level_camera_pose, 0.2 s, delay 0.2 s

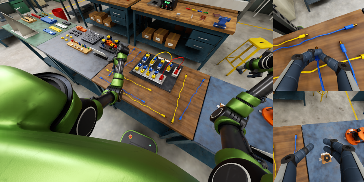R 690 439 389, 49 83 28, 76 -24 -61, 24, tips 0 -21 145, 12 20 146, -12 20 147. L -201 651 570, -24 85 -47, -62 23 75, 0, tips 0 8 143, 12 1 143, -12 -14 147. Base. Head 22 59. Camera 718, 0 86 51, 100 0 0
R673610347549583528576476439024t500500500i500500500m500500500 L450663393476585453438523575000t500500500i500500500m500500500 B500500500 E500500

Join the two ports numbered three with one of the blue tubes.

R673610347549583528576476439025 L451659394495599490441505580000t500492496i500502499m500516493
